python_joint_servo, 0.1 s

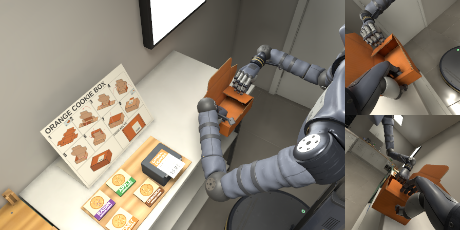R joints 3 32 3 86 108 -90 -88, 419 -234 924, 6 62 -78, 7 78 63, 40, tips 15 21 124, 21 75 125, 4 77 125, -12 78 121, -27 80 109. L joints 39 17 -58 91 62 -74 -40, 438 -27 877, 1 9 -100, 9 99 9, 4, tips 16 -38 123, 22 -57 123, 4 -58 123, -12 -58 120, -27 -59 109. Torso joints 792. Base. Camera 156 757 1962, 35 -53 -78, -85 -53 -2
right.servo_j([0.060, 0.566, 0.054, 1.506, 1.883, -1.565, -1.535])
right.gripper.move(0.040)
right.move_thumb(0.015, 0.021, 0.124)
right.move_index(0.021, 0.075, 0.125)
right.move_middle(0.004, 0.077, 0.125)
right.move_ring(-0.012, 0.078, 0.121)
right.move_little(-0.027, 0.080, 0.109)
left.servo_j([0.677, 0.301, -1.020, 1.593, 1.079, -1.290, -0.706])
left.gripper.move(0.004)
left.move_thumb(0.016, -0.038, 0.123)
left.move_index(0.022, -0.057, 0.123)
left.move_middle(0.004, -0.058, 0.123)
left.move_ring(-0.012, -0.058, 0.120)
left.move_little(-0.027, -0.059, 0.109)
torso.move(0.792)
base.move(0.000, 0.000, 0.000)

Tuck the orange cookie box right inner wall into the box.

right.servo_j([0.067, 0.600, -0.010, 1.620, 1.746, -1.494, -1.422])
right.gripper.move(0.012)
right.move_thumb(0.017, 0.042, 0.119)
right.move_index(0.021, 0.064, 0.123)
right.move_middle(0.004, 0.070, 0.124)
right.move_ring(-0.012, 0.077, 0.121)
right.move_little(-0.027, 0.079, 0.109)
left.servo_j([0.673, 0.296, -1.027, 1.574, 1.073, -1.284, -0.712])
left.gripper.move(0.000)
left.move_thumb(0.019, -0.065, 0.110)
left.move_index(0.021, -0.045, 0.119)
left.move_middle(0.004, -0.054, 0.121)
left.move_ring(-0.012, -0.057, 0.120)
left.move_little(-0.027, -0.060, 0.109)
